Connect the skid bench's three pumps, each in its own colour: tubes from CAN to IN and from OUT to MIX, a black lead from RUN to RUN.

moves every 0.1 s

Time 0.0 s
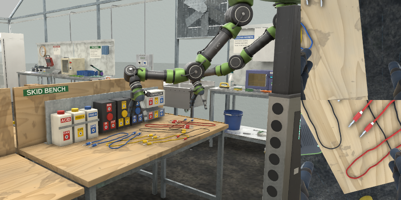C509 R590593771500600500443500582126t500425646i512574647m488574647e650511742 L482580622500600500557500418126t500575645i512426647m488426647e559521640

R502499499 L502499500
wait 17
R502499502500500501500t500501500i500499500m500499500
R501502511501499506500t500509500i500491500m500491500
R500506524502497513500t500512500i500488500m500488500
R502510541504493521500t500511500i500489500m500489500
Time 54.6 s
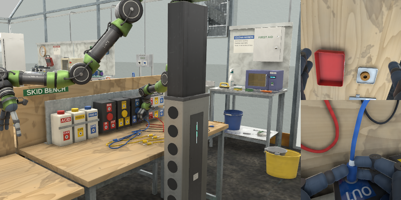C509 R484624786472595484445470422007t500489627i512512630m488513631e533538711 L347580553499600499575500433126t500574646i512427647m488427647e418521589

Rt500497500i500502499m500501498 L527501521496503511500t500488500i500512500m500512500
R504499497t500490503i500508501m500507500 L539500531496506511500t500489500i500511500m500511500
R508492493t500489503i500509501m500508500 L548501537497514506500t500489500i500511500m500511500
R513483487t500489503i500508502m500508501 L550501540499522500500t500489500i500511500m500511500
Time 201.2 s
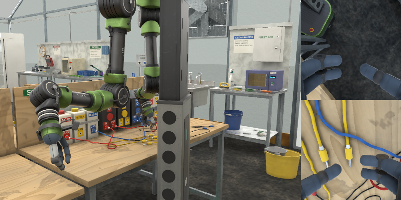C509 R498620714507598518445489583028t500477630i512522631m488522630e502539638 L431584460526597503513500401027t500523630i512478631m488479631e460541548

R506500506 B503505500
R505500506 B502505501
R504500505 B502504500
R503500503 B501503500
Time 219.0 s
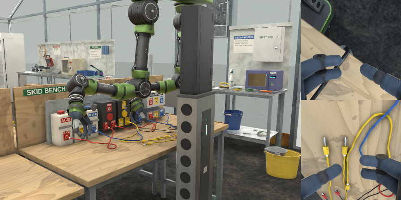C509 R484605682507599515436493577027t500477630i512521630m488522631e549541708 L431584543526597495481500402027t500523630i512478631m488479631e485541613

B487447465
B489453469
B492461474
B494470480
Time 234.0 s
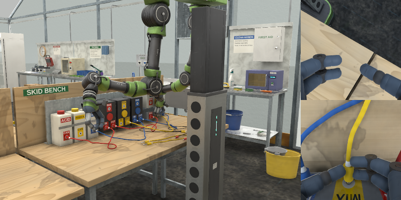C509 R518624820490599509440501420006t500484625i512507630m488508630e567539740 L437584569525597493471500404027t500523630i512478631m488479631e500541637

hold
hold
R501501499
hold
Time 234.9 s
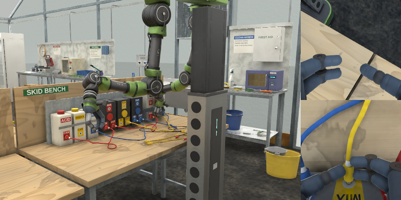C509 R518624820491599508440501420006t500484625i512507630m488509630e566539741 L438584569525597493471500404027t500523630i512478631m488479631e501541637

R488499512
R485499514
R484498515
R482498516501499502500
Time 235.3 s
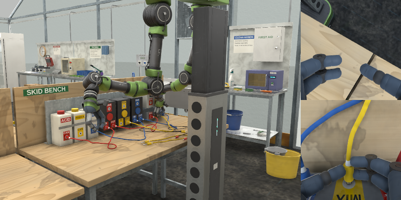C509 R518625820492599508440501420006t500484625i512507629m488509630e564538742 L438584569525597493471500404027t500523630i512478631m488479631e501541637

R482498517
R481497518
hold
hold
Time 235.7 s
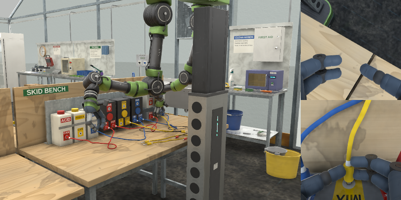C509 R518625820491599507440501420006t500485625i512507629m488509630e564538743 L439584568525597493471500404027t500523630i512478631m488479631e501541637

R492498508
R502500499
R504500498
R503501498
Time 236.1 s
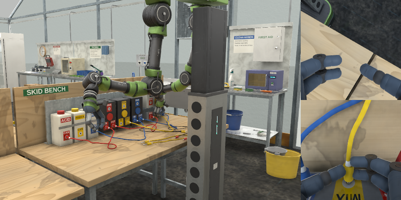C509 R518624820489599509441501419006t500484625i512507629m488508630e567539740 L438584569525597493471500404027t500523630i512478631m488479631e500541637

R502501498
R501501498500500500500
hold
R501501499
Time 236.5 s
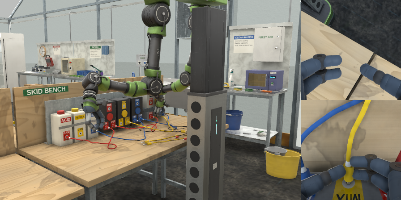C509 R518624820489599509441501420006t500484625i512507629m488508630e567539739 L438584569525597493471500404027t500523630i512478631m488479631e500541637

hold
hold
R502500499499500499500
R502498499498500498500
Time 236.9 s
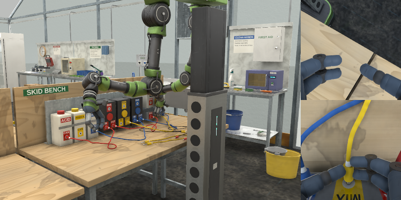C509 R518624820490599509441501420006t500484625i512507630m488508630e567539740 L438584569525597493471500404027t500523630i512478631m488479631e501541637

R502498499498500498500
hold
hold
R498499502
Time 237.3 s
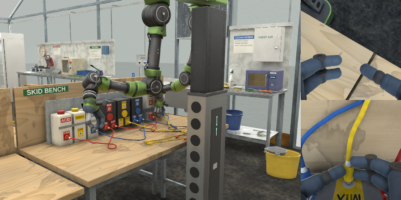C509 R518624819492599507441501420006t500484626i512507630m488509630e566539740 L438584569525597493471500404027t500523630i512478631m488479631e501541637

R495499505
R492498507
R489498510
R487498512
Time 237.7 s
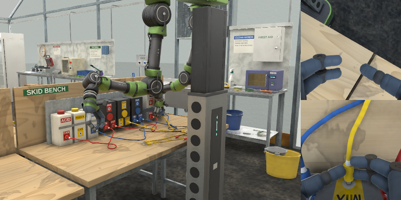C509 R518624820493600506440500420006t500484626i512507630m488509630e565538742 L438584569525597493471500404027t500523630i512478631m488479631e501541637

R485497514
R484497515
R482497516
R482496517
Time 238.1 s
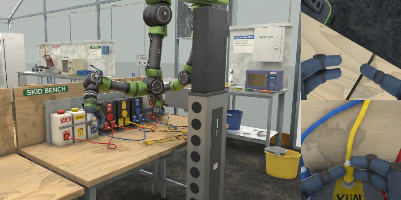C509 R518624820493600506440501420006t500484625i512507630m488509630e564538743 L438584569525597493471500404027t500523630i512478631m488479631e501541637

R481496517
hold
hold
hold
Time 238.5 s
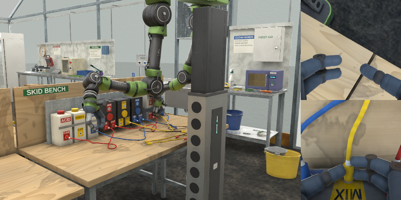C509 R516624821493600506440500420006t500484625i512507630m488508630e562537745 L438584569525597493471500404027t500523630i512478631m488479631e501541637

R486497512
R485497513
hold
hold
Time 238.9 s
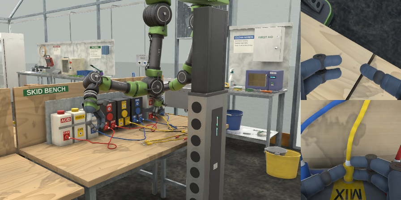C509 R516624821493600506440500420006t500484625i512507630m488508630e562537745 L438584569525597493471500404027t500523630i512478631m488479631e501541637

hold
R494498505
R502500499
R504500498
hold
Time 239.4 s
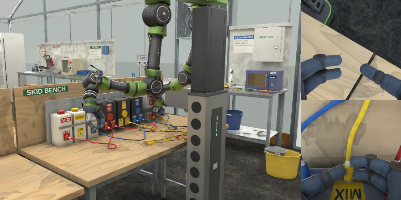C509 R516624821491599507441501419006t500484625i512507630m488508630e564538743 L438584569525597493471500404027t500523630i512478631m488479631e501541637

R502500498
hold
hold
Rt500511495i500491494m500491494 L499508507
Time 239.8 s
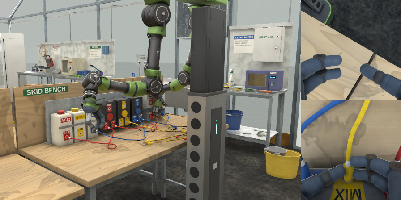C509 R516624821491599507441501419006t500484626i512507630m488508630e564538742 L438584569525597493471500404027t500523630i512478631m488479631e501541637

Rt500504499i500500497m500499497 L495518517
Rt500496503i500511500m500509500 L492531532500499500500
R504499497t500493504i500514501m500513501 L492537543501498501500
R508493493t500492503i500514501m500513501 L495539552502494503500
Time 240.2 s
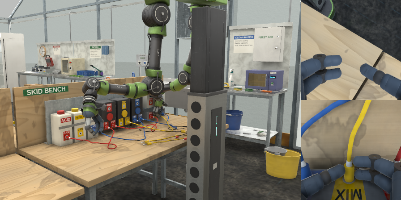C509 R517624821492599507441501420016t500481628i512514630m488515630e565538742 L435594579525597493472500404027t500523630i512478631m488479631e503541639

R513483489t500494503i500508501m500508501 L499535558503491504500
R522470481499500499500t500498501i500503500m500503500 L505528562503488505500
R529461474497501497500 L509522564504486506500
R534458468496502494500t500501499 L514516565504485506500
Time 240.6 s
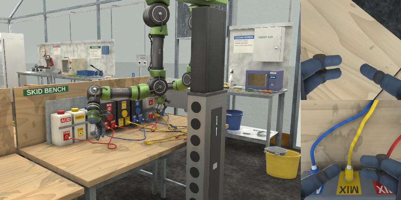C509 R523615815493600506440500420029t500476630i512522630m488522631e572541734 L435605601520598499485502401027t500523630i512478631m488479631e510541642

R536459465494502492500m500499500 L517511565505483506500
R538463463493503491500 L520509566504482506500
R539466461491503490500 L522507565504481507500
R541470460491503490500 L527507564503481507500
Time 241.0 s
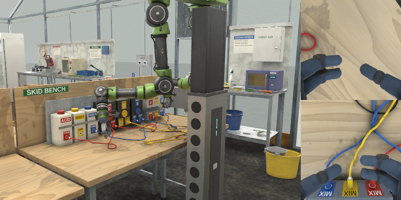C509 R536602802503600498438501422027t500477629i512522630m488521631e580542724 L441609624512599506506505400027t500523630i512478631m488479631e519541642

R542473459491503490500 L532507562503481507500
R543475458491503490500 L538507559501481507500
R543475458492503491500 L543506556500481507500
R540477460493502492500 L548505551500481508500
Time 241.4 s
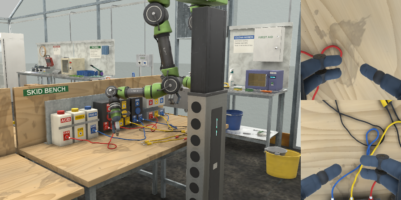C509 R551592788514598488435500424027t500477629i512522630m488521631e588541715 L453611646501600507528507404027t500523630i512478631m488479631e530539635

R537479463495502494500 L551505547500482508500
R531482469 L551505542500484509500
R525486475498501498500 L550505539500486508500
R515491485 L550504537500488508500
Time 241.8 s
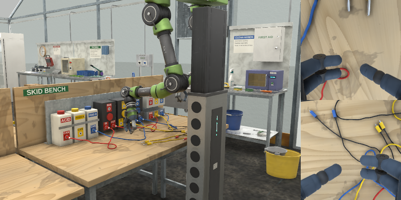C509 R563586776519597484434500425027t500477629i512522630m488521631e596538706 L471613661488599504546509412027t500523630i512478631m488479631e532535620

R507496493 L549504537501489506500
L548504536501492505500
L546504534502495503500
L540503530
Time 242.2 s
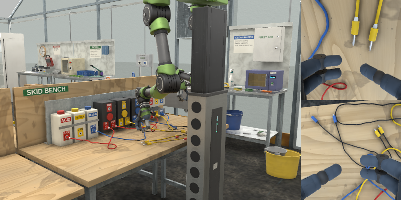C509 R565585774519597483434500425027t500477629i512522630m488521631e597538704 L487615674479598502554513417027t500523630i512478631m488479631e520535610

L533502525503499500500
L521501516
hold
L504500503
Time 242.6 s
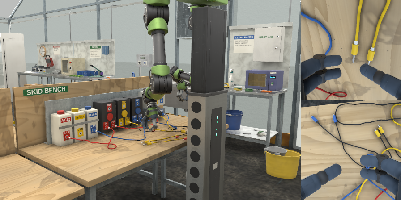C509 R565585774519597483434500425027t500477629i512522630m488521631e597538704 L496615680478598504554516418027t500523630i512478631m488479631e513536610

hold
hold
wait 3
L499500500
hold
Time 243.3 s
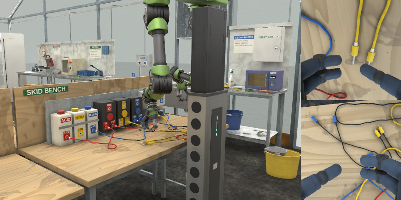C509 R565585774519597483434500425027t500477629i512522630m488521631e597538704 L496616681479598505555516418027t500523630i512478631m488479631e513536611

hold
hold
L501507502499500499500
L502516504498501497500
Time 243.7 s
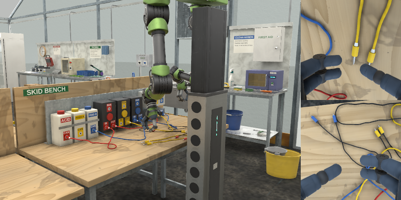C509 R565585774519597483434500425027t500477629i512522630m488521631e597538704 L496617681480598504555515418027t500523630i512478631m488479631e513536611

L502528504497502496500
L501536503496502495500
L500536501
L500531500
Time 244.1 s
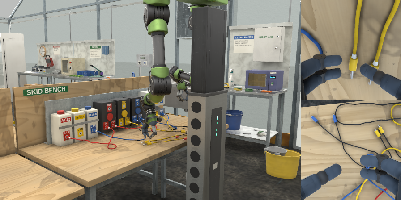C509 R565585774519597483434500425027t500477629i512522630m488521631e597538704 L496629682484599500554509416027t500523630i512478631m488479631e512538618

L500522500500500499500
L501514499
L501507499
hold
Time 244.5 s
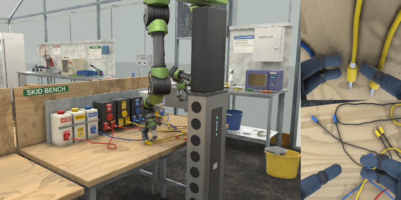C509 R565585774519597483434500425027t500477629i512522630m488521631e597538704 L496634682485599500554508416027t500523630i512478631m488479631e512539621

L500501497
L499501495
L499500495
L498499497
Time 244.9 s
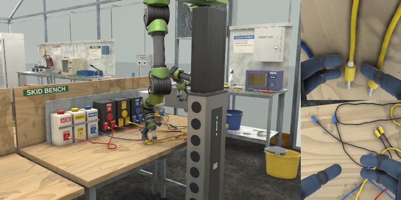C509 R565585774519597483434500425027t500477629i512522630m488521631e597538704 L496634681485599500554508416027t500523630i512478631m488479631e512539620

hold
hold
hold
Lt500495500i500504500m500505500
Li500505500
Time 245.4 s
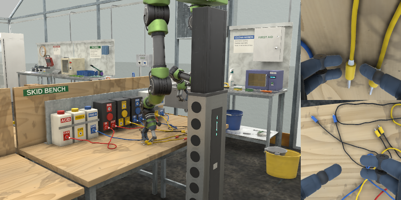C509 R565585774519597483434500425027t500477629i512522630m488521631e597538704 L496634680485599500554508416023t500520630i512480631m488481631e512539620

L501504500t500495500i500505500m500505500
L501508500t500495500i500505500m500505500
L500507500t500495500i500505500m500505500
Lt500496501i500505500m500505500
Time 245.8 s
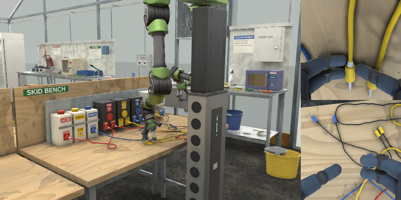C509 R565585774519597483434500425027t500477629i512522630m488521631e597538704 L496635680485599500554508416011t500514628i512486631m488485631e512539620

Lt500502502i500505500m500500499
Lt500503501i500505500m500500499
L499504501t500498500i500502499m500504498
Lt500491496i500506496m500509496
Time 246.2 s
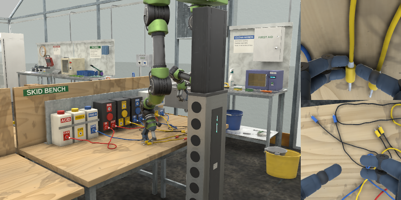C509 R565585774519597483434500425027t500477629i512522630m488521631e597538704 L496635680486599500554508416010t500514628i512488631m488486631e512539621

Lt500485492i500510494m500513494
Lt500485491i500511493m500514493
hold
Lt500487492m500513493
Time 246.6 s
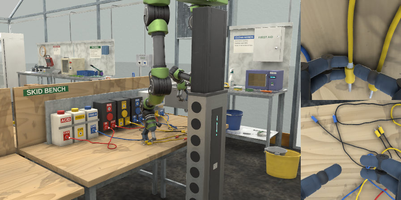C509 R565585774519597483434500425027t500477629i512522630m488521631e597538704 L496636680485599500554508416007t500512626i512489629m488487630e512539621

hold
L500501500
L500495500503500501500
L500486500506500502500
L499469501508501503500
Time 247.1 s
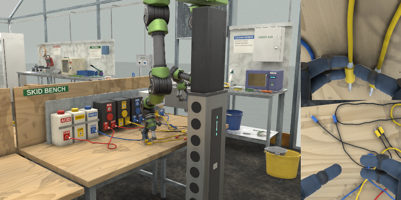C509 R565585774519597483434500425027t500477629i512522630m488521631e597538704 L496633681484599504554513417007t500512626i512489629m488487630e513538618

L498454504509504503500
L495447510509512504500
L492447517508520506500
L487452526505527507500
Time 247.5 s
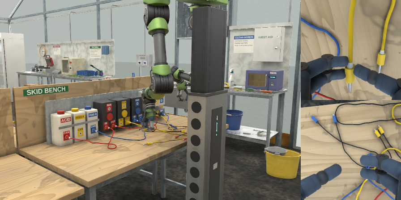C509 R565585774519597483434500425027t500477629i512522630m488521631e597538704 L494615685481596518538524411007t500512626i512489629m488487630e514536609

L484458534503532507500
L481468540501534507500
R500500500 L479477543501536507500
L477487545500536507500
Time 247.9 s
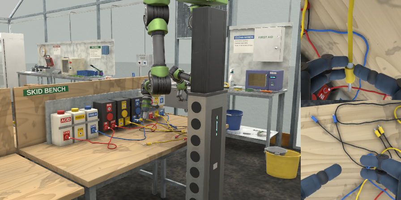C509 R565585774519597483434500425027t500477629i512522630m488521631e597538704 L487604699483594528496528404007t500512626i512489630m488487630e512538615

L477495546500536506500
L476503547498536504500
L476509548496536502500
L476518547495535501500
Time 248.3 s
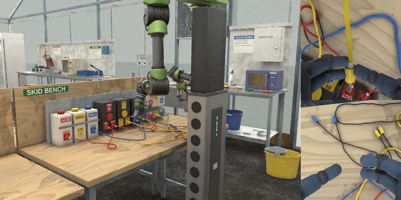C509 R565585774519597483434500425027t500477629i512522630m488521631e597538704 L478605717492595531454524414007t500512626i512489630m488487630e510541629

L476526545495532500500
L475532541495525499500
L474534537496518498500
L474531531497510499500
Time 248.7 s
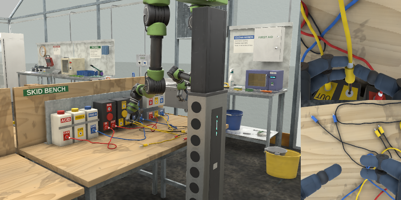C509 R565585774519597483434500425027t500477629i512522630m488521631e597538704 L469617731502597526431520430007t500512626i512489630m488487630e506541646

L476526525498505499500
L481519518
L487513513
L493507506
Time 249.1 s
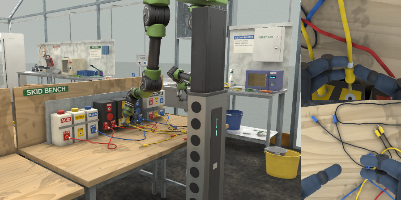C509 R565585774519597483434500425027t500477629i512522630m488521631e597538704 L463624738504597524430520432007t500512626i512489630m488487630e501540658

hold
hold
L500499499
hold
L499499500
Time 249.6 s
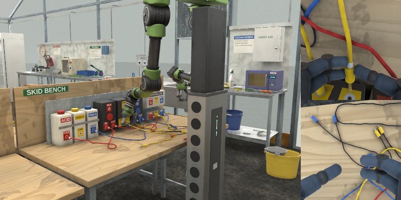C509 R565585774519597483434500425027t500477629i512522630m488521631e597538704 L462624738504597524430520432007t500512626i512489630m488487630e501540660

L495499504
L491499508
L488499511
L487500511
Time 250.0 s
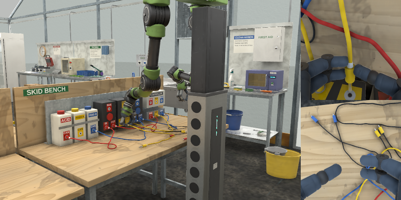C509 R565585774519597483434500425027t500477629i512522630m488521631e597538704 L459624741504597524430520432007t500512626i512489630m488487630e499539663

L488500509
L490499507
L494499504
hold
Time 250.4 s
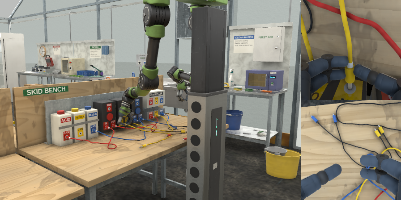C509 R565585774519597483434500425027t500477629i512522630m488521631e597538704 L456624744504597524430520432007t500512626i512489630m488487630e497537667

hold
hold
hold
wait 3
L497498502
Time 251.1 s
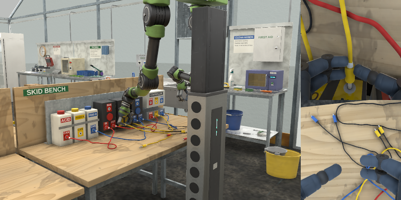C509 R565585774519597483434500425027t500477629i512522630m488521631e597538704 L456624744503597524430520432007t500512626i512489630m488487630e497537667

L493498506
L489498509
L487498511500500500500
L486498512
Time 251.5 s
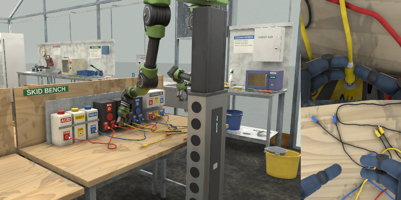C509 R565585774519597483434500425027t500477629i512522630m488521631e597538704 L454624746504597524430520432007t500512626i512489630m488486630e495536670

L486498512
L485497514
L485497514
L484497515
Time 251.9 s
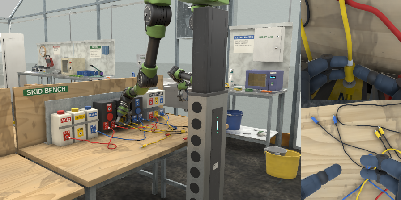C509 R566584773519597483434500425027t500477629i512522630m488521631e597538704 L453624746504597523429519432007t500511626i512488630m488486630e494535673

L484497516
hold
hold
hold
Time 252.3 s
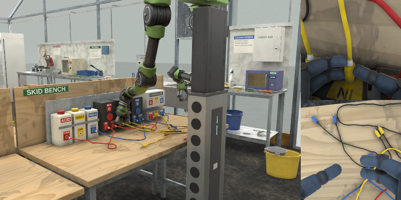C509 R565585774519597483434500425027t500477629i512522630m488521631e597538704 L451624748504597523429519432007t500511625i512488629m488486631e493535674

hold
hold
L497498503
L502499497
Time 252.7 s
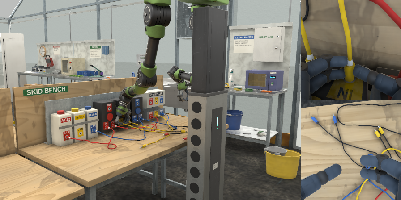C509 R565585774519597483434500425027t500477629i512522630m488521631e597538704 L451624748504597524429519432007t500511626i512488630m488486631e493535674

L503500496
hold
Lt500491496i500509496m500511494
Lm500512494
